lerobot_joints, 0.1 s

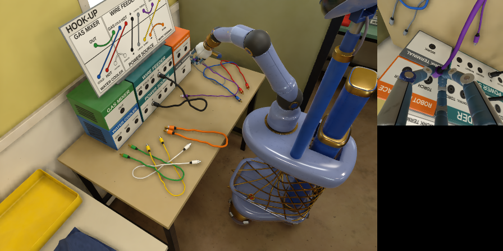R joints -40 30 -66 109 -114 -36 32, 611 -97 1012, 58 -6 -81, 9 100 -1, 9, tips 0 -18 149, 5 8 146, -5 9 146. Torso joints 500. Base. Camera -34 956 1911, 36 -53 -76, -85 -52 -4
{"j1.pos": -40.0, "j2.pos": 30.5, "j3.pos": -66.2, "j4.pos": 109.2, "j5.pos": -114.3, "j6.pos": -35.6, "j7.pos": 32.3, "grip.pos": 6, "thumb_x.pos": 0.0, "thumb_y.pos": -18.1, "thumb_z.pos": 148.8, "index_x.pos": 5.1, "index_y.pos": 8.4, "index_z.pos": 145.6, "middle_x.pos": -5.0, "middle_y.pos": 8.6, "middle_z.pos": 146.3, "t1.pos": 500.0, "forward.pos": 0.0, "left.pos": 0.0, "turn_left.pos": 0.0}

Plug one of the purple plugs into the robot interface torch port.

{"j1.pos": -32.1, "j2.pos": 35.3, "j3.pos": -61.0, "j4.pos": 100.7, "j5.pos": -111.8, "j6.pos": -40.2, "j7.pos": 29.9, "grip.pos": 28, "thumb_x.pos": 0.0, "thumb_y.pos": 20.1, "thumb_z.pos": 123.8, "index_x.pos": -26.1, "index_y.pos": -18.4, "index_z.pos": 110.6, "middle_x.pos": 27.7, "middle_y.pos": -16.6, "middle_z.pos": 109.7, "t1.pos": 500.0, "forward.pos": 0.0, "left.pos": 0.0, "turn_left.pos": 0.0}
